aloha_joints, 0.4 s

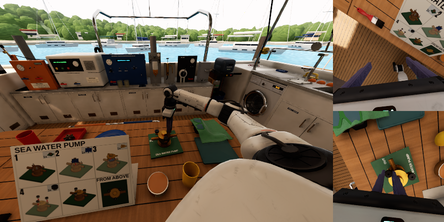R joints 56 60 -50 76 -108 95 -16, 497 -472 107, 1 0 -100, -43 90 0, 25. L joints 116 49 -100 95 -72 98 -134, 469 260 309, 0 0 -100, 0 -100 0, 128. Torso joints 365. Base. Head -46 33. Camera 133 -64 595, 58 -61 -54, -72 -69 0
[2.017, 0.848, -1.744, 1.657, -1.264, 1.709, -2.335, 1.00, 0.969, 1.047, -0.864, 1.331, -1.892, 1.652, -0.283, 0.20, 0.365, 0.000, 0.000, 0.000, -0.804, 0.571]

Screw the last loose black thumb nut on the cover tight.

[2.018, 0.851, -1.743, 1.661, -1.264, 1.709, -2.334, 1.00, 0.931, 1.036, -0.803, 1.338, -1.918, 1.681, 0.611, 0.00, 0.365, 0.000, 0.000, 0.000, -0.804, 0.571]
